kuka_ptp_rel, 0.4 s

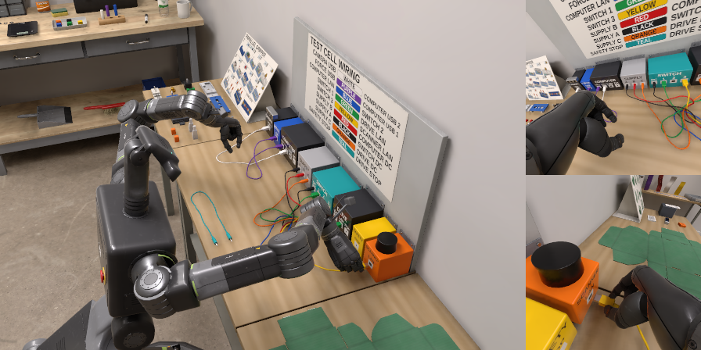R joints 114 14 -119 77 -109 91 -18, 650 -166 51, 46 -1 -89, -1 -100 0, 3, tips 15 34 124, 16 60 125, 7 45 62, -10 43 56, -22 42 50. L joints 137 77 -90 127 84 -95 82, 420 317 240, 13 -22 -97, -87 -50 0, 12, tips 14 -28 124, 15 -66 126, 7 -43 74, -10 -40 66, -21 -39 59. Torso joints 188. Base. Camera 5 -1066 1183, 28 75 -59, 94 -35 0

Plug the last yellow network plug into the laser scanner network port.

R: PTP_REL {A1 -0.79, A2 -0.99, A3 0.04, A4 -3.32, A5 -0.02, A6 -0.73, A7 -2.01}
R: GRIP(0.2)
L: GRIP(11.7)
